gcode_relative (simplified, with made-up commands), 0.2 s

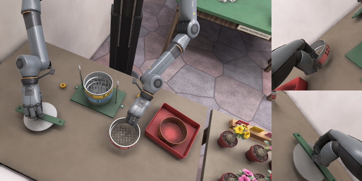R 625 -380 865, 26 4 -97, 95 18 26, 21, tips 16 31 122, 25 65 125, 6 70 125, -14 61 121. L 643 29 856, 30 -18 -94, -82 46 -35, 0, tips 17 -34 123, 24 -49 124, 6 -47 123, -13 -52 120. Base. Camera 1005 -62 1639, -56 13 -82, 2 99 14

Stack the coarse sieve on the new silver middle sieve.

T1 G91 G1 X-0.2 Y-0.2 Z0.3 A0.0 B0.0 C0.0 S5.8
T2 G91 G1 X-1.0 Y-1.2 Z0.3
